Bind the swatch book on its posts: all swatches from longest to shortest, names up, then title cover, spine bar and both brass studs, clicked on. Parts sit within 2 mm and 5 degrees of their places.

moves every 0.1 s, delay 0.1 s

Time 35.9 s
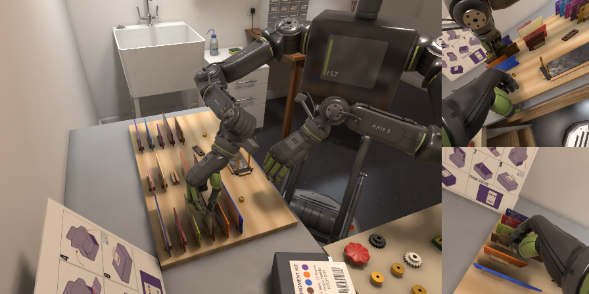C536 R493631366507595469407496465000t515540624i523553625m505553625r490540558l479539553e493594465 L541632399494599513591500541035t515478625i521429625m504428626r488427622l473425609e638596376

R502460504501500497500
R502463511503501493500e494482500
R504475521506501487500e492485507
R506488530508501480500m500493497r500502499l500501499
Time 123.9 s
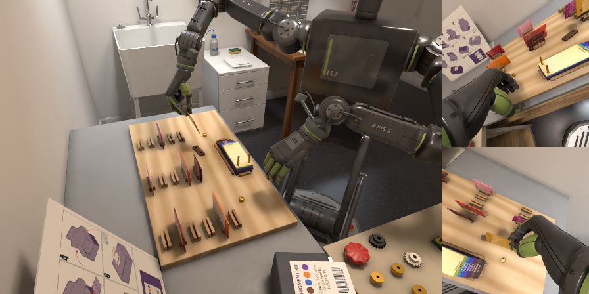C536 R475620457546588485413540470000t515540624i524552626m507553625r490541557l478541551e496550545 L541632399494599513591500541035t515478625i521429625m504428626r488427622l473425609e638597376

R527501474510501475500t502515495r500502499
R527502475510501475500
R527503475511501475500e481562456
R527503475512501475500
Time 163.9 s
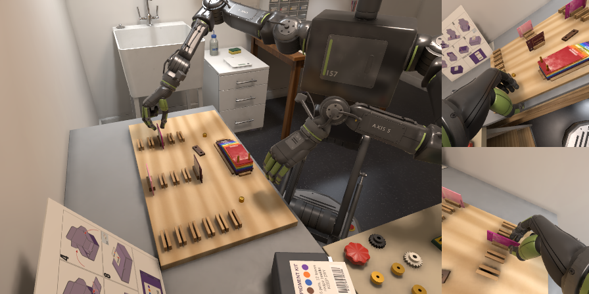C536 R444636463508595469407496465013t515533624i523561625m506561626r490540566l478540559e496556547 L541632399494599513591500541035t515478625i521429625m504428626r488427622l473425609e638597376

hold
R500498500
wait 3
R502498501t500505500i500496500m500494500
hold
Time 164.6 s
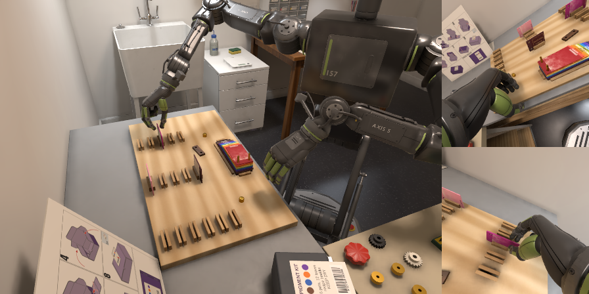C536 R444636463508595469407496464012t515533624i523560625m506560626r490540566l478540559e496556547 L541632399494599513591500541035t515478625i521429625m504428626r488427622l473425609e638597376

Rt500505500i500496500m500494499
Rt500505500i500496500m500494499
Rt500505500i500496500m500495500
Rt500501500i500496500m501500500
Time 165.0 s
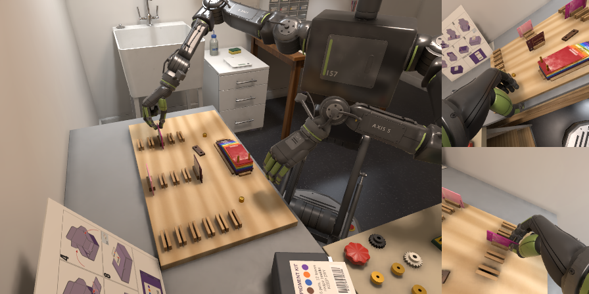C536 R444635463508595469407496465001t515538625i523555625m506554626r490540566l478540559e496556547 L541632399494599513591500541035t515478625i521429625m504428626r488427622l473425609e638597376

R501499500t500503499i500498500m500499499
Rt500508497i500498499m500496498
Rt501514495i499496498m499493497r500500497l501500498
Rt501516494i498494497m499492496
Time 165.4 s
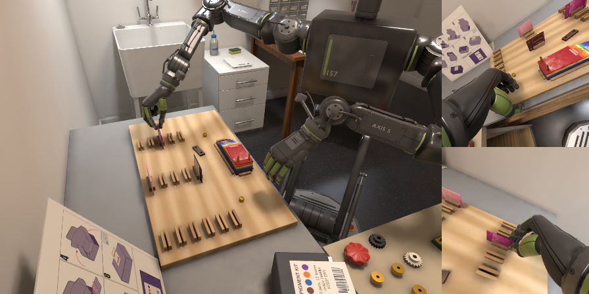C536 R444635463508595469407496465000t515540624i524554625m507553625r490540565l479540559e496556547 L541632399494599513591500541035t515478625i521429625m504428626r488427622l473425609e638597376

Rr500500497l501500497
Rr500500497
Rl500500498
Rr500500497l500500498
R501496501
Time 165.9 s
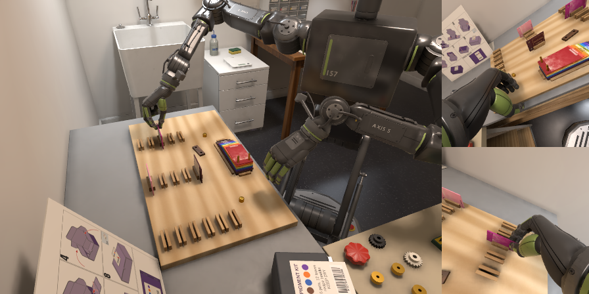C536 R444636463508595469407496464000t515540624i523554625m506553625r490540561l479540555e496556547 L541632399494599513591500541035t515478625i521429625m504428626r488427622l473425609e638597376

R501492501r500501497l500501498
R502482500
R502470500r500501498l500501498e507493507
R506464498502500497500
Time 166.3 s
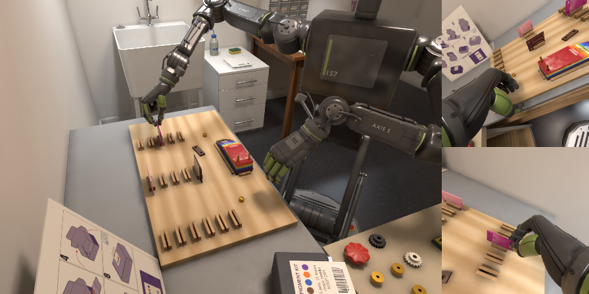C536 R444629463508595469407496465000t515540624i523554625m506553625r490541558l478541553e498553549 L541632399494599513591500541035t515478625i521429625m504428626r488427622l473425609e638596376

R512466493503501493500r499501498l500501498
R521477487506501487500
R529490481509501480500
R535499478510500476500t502514495r500502499
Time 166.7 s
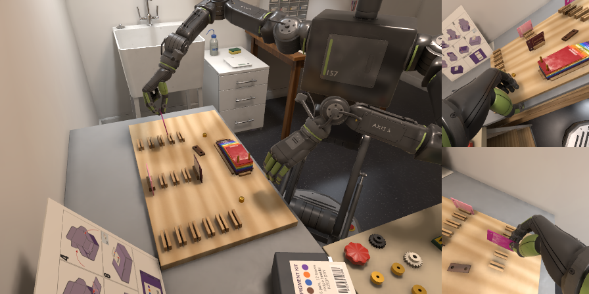C536 R453619459525594476407516467000t515540624i523554625m506553625r490542556l478542551e496554547 L541632399494599513591500541035t515478625i521429625m504428626r488427622l473425609e638596376

R538501477510500475500
R538501477511501475500
R537501478511501475500
R537502478511501475500
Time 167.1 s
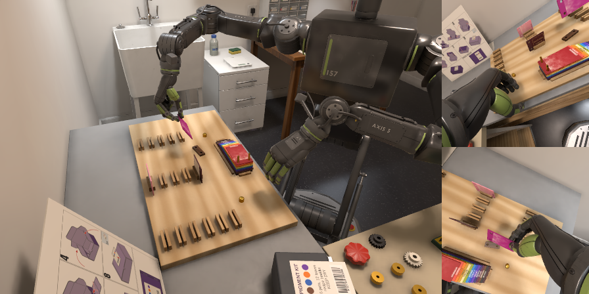C536 R470619449558581490420554473000t515540624i523554625m506553625r490543555l478542551e487568534 L541632399494599513591500541035t515478625i521429625m504428626r488427622l473425609e638596376

R538503478511501476500
R538504477511501476500
R538504478511501475500
R538504479511501475500e495522462
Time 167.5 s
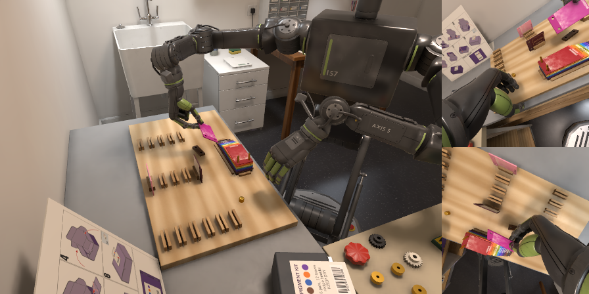C536 R487620440583555500446583485000t515540624i523554625m506553625r490543555l478542551e483581518 L541632399494599513591500541035t515478625i521429625m504428626r488427622l473425609e638596376

R538505479511501476500
R535509481510501478500
R531515484509501480500
R524516488507501484500
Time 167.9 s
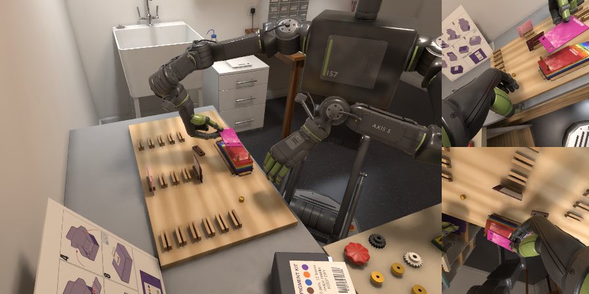C536 R502624432597524505476597500000t515540624i523554625m506553625r490543555l478542551e483590504 L541632399494599513591500541035t515478625i521429625m504428626r488427622l473425609e638597376

R517513492504501489500
R510507496502501494500
R504503499
hold
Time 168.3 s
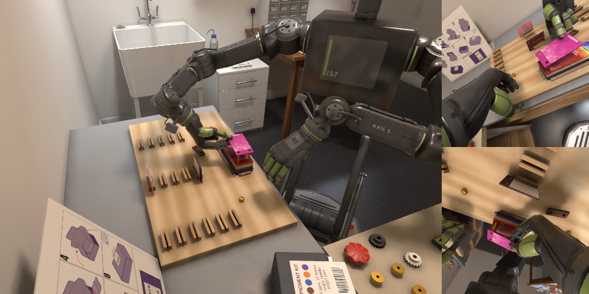C536 R507627429599513505487599504000t515540624i523554625m506553625r490543555l478542551e484594501 L541632399494599513591500541035t515478625i521429625m504428626r488427622l473425609e638597376

hold
hold
R501501500499500500500
R502503500
R502505500
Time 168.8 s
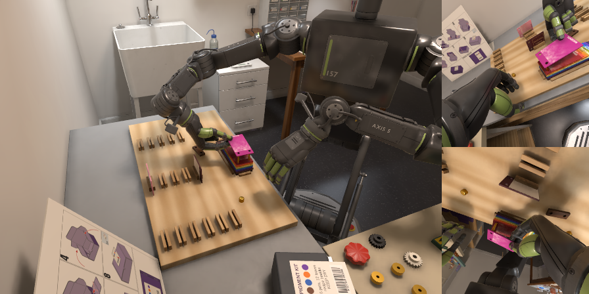C536 R507628429599513505487599504000t515540624i523554625m506553625r490543555l478542551e484594501 L541632399494599513591500541035t515478625i521429625m504428626r488427622l473425609e638597376

R501506500
R501505500503500502500
R501502500507499503500
R501499499508499504500
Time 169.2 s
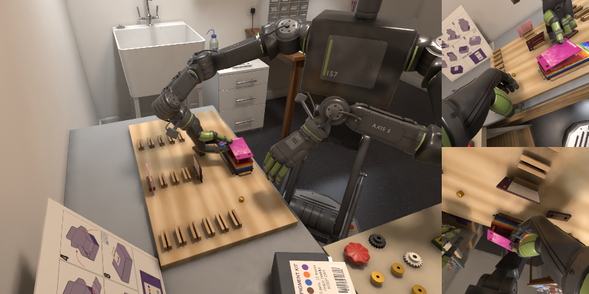C536 R507631429599514506485599508000t515540624i523554625m506553625r490543555l478542551e484595499 L541632399494599513591500541035t515478625i521429625m504428626r488427622l473425609e638597376

R501497499507500505500
R502497500505500503500
hold
hold
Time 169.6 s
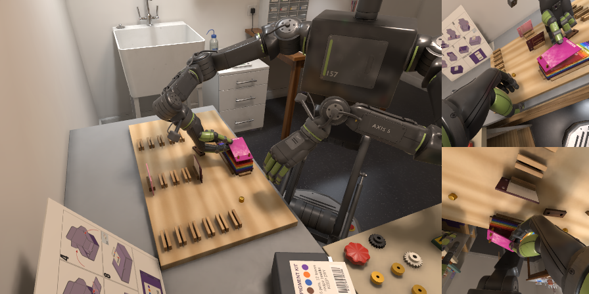C536 R507631429598518507481597515000t515540624i523554625m506553625r490543555l478542551e484594497 L541632399494599513591500541035t515478625i521429625m504428626r488427622l473425609e638597376

hold
Rt500507498i500497499m500496498
Rt499500500i500499500m500499500
Rt500498500i500502500m500502500
Rt500496500i500504500m500504500
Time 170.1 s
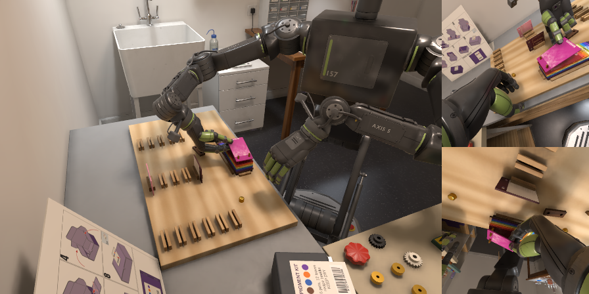C536 R507631429598518507481597515001t515538625i523555625m507554626r490543555l478542551e484594497 L541632399494599513591500541035t515478625i521429625m504428626r488427622l473425609e638597376

Rt500494500i500507500m500508500r500499502l500499501
Rt500495500r500496503l501497503
Ri500503500m500504500r500499505l501498505
Rr500499504
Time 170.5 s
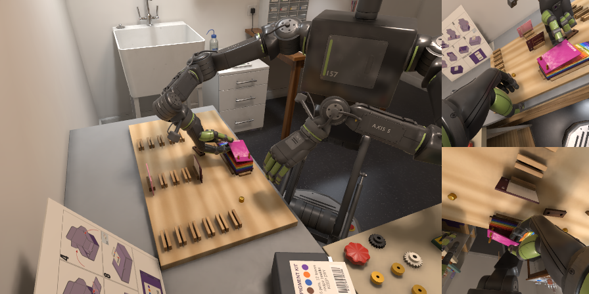C536 R507631429598518507481597515013t515533625i523561625m507561625r490540559l479539554e484594497 L541632399494599513591500541035t515478625i521429625m504428626r488427622l473425609e638597376

Rr500500507l500500502
Rr500499505l500500503
R500500501
R499499503r500500502l500500503
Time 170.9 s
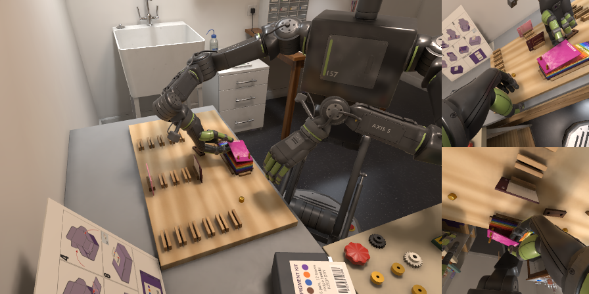C536 R506631429598518507481597515013t515533625i523561625m507561625r490540565l478539557e484594497 L541632399494599513591500541035t515478625i521429625m504428626r488427622l473425609e638597376

R496499506499500502500r500500501
R492498511498500504500
R488496513497500507500l501500501
R485493512496500511500
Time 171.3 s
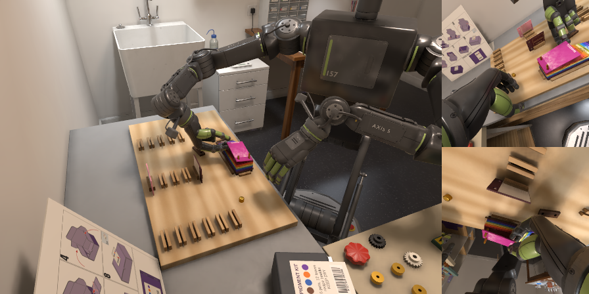C536 R502631433597524507476596513013t515533625i523561625m507561625r490540566l478539559e483592501 L541632399494599513591500541035t515478625i521429625m504428626r488427622l473425609e638597376

R485488509494500516500
R486482505492500521500
R487478500491500524500
R486478495490499525500
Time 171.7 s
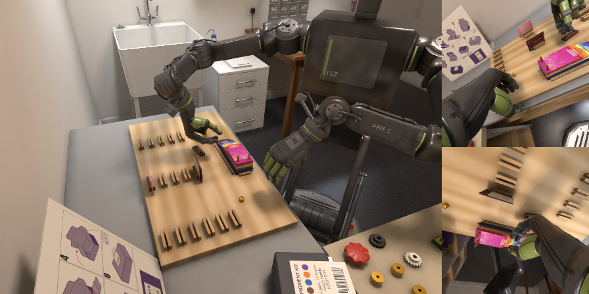C536 R495625435586551502449586503013t515533625i523561625m507561625r490540566l479539560e482585509 L541632399494599513591500541035t515478625i521429625m504428626r488427622l473425609e638597376

R481483490489498525500
R473489484488497524500
R466495479488496524500
R462499475488495524500
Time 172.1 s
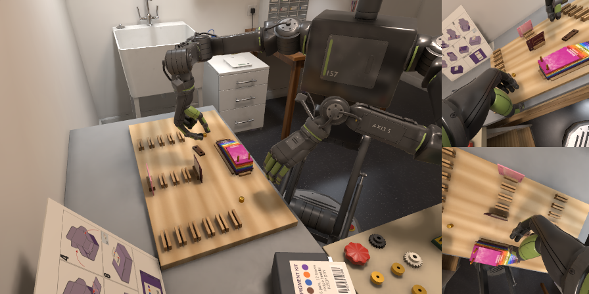C536 R483621428562578494422561487013t515533625i523561625m507561625r490540566l479539560e481582510 L541632399494599513591500541035t515478625i521429625m504428626r488427622l473425609e638597376

R460501473487495524500
R460502473487494524500e500501497
R460504475488494523500e500501497
R461505475488495523500
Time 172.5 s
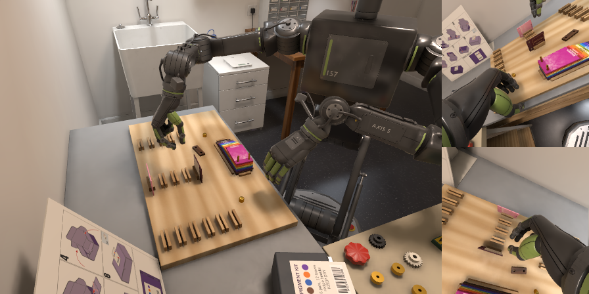C536 R464623416533593483408528472013t515533625i523561625m507561625r490540566l479539560e481583508 L541632399494599513591500541035t515478625i521429625m504428626r488427622l473425609e638596376

R465508478489496521500
R471512481490497517500
R479513486493498512500
R487512492496498508500
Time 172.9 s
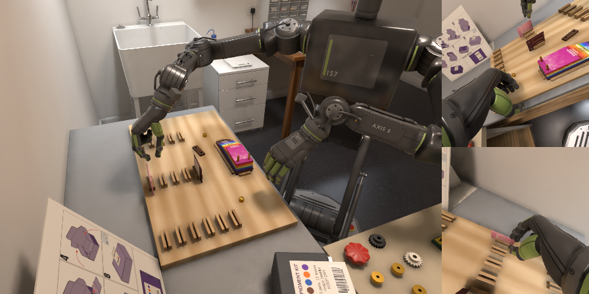C536 R450627407511595471406500465013t515533625i523561625m507561625r490540566l479539560e482586507 L541632399494599513591500541035t515478625i521429625m504428626r488427622l473425609e638597376

R494508497498499504500
R499503499
hold
hold
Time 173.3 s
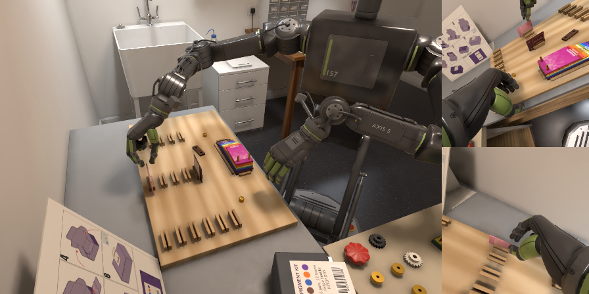C536 R448630406508595469407496464013t515533625i523561625m507561625r490540566l479539560e482587506 L541632399494599513591500541035t515478625i521429625m504428626r488427622l473425609e638597376

hold
R501505501
R501510501499501500500
R501512501
R501510500
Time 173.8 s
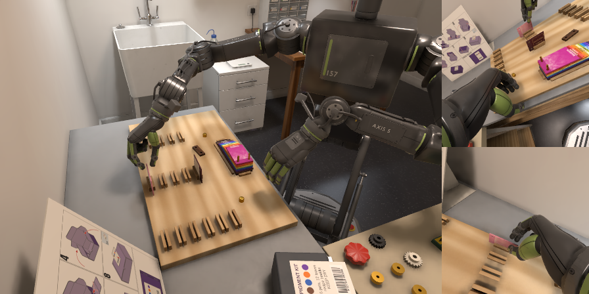C536 R447633406508595468406496465013t515533625i523561625m507561625r490540566l479539560e483589507 L541632399494599513591500541035t515478625i521429625m504428626r488427622l473425609e638597376

R501506500
hold
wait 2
Rt500505500i501496500m500495500
hold
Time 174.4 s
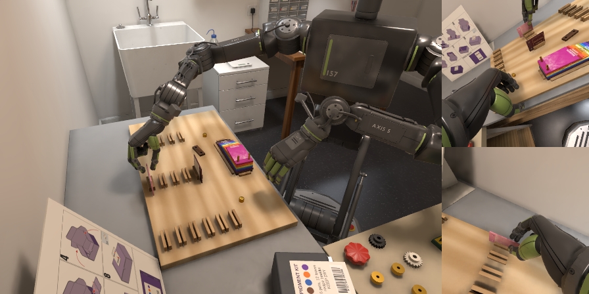C536 R447635406508595469406496465012t515533625i523560625m507560625r490540566l479539560e483589506 L541632399494599513591500541035t515478625i521429625m504428626r488427622l473425609e638597376

Rt500505500i500496500m500495500
Rt500505500i500495500m500495500
Rt500505500i500495500m500495500
Rt500505500i500495500m500495500
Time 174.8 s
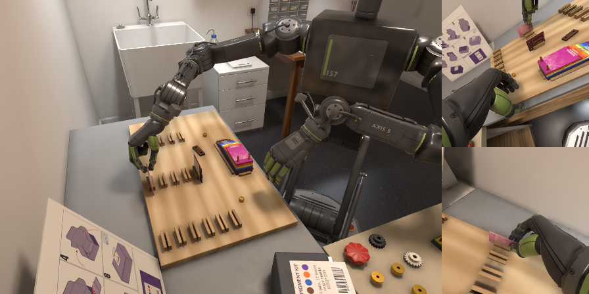C536 R447635406508595468406496465001t515539625i524555626m507554626r490540566l479539560e483589506 L541632399494599513591500541035t515478625i521429625m504428626r488427622l473425609e638597376

Rt500504499i499499500m499498499
Rt501510496i499497498m499496497r500500498l500500499
Rt501515494i498495497m499494496r500500497l500500497
Rt501516494i498494497m499493496l501500497
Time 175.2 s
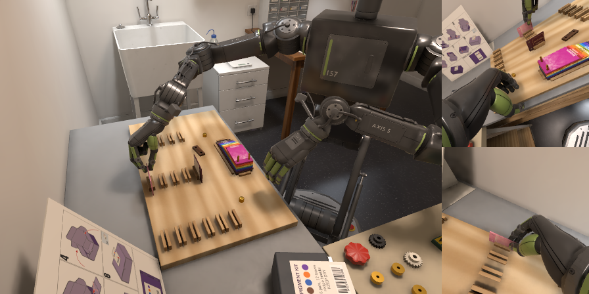C536 R447635406508595469406496465000t515540625i524554625m506554625r490540565l479539558e483589506 L541632399494599513591500541035t515478625i521429625m504428626r488427622l473425609e638597376

Ri498493497r500500497
Rr500500497l501501498
Ri499493498l500500498
Rr500500497l500500498
R501496500r500500497l500500498
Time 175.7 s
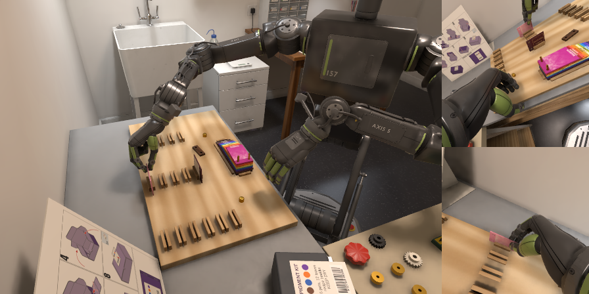C536 R447635406508595468406496465000t515541624i523554625m505554625r490540561l479540555e483589506 L541632399494599513591500541035t515478625i521429625m504428626r488427622l473425609e638597376

R502492501
R502483501m500492496r500501497l500501498
R502470501
R505464502502500498500
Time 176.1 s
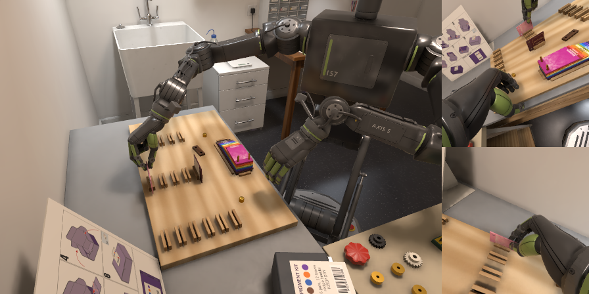C536 R447631406508595468406496465000t515541624i523554625m506554625r490540558l479540553e482587507 L541632399494599513591500541035t515478625i521429625m504428626r488427622l473425609e638597376

R511466504504501493500r499501499l500501499
R520476506506501487500
R529489509508501480500
R533498512510501476500r500502499l500501499
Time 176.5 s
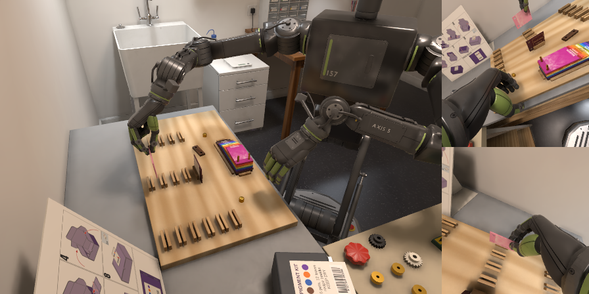C536 R454619408521594474406511466000t515541624i523554625m506554625r490541557l478541552e481584504 L541632399494599513591500541035t515478625i521429625m504428626r488427622l473425609e638597376

R535501513511501475500
R536501513511501475500e499497490
R537502513511501475500
R536503513511501475500
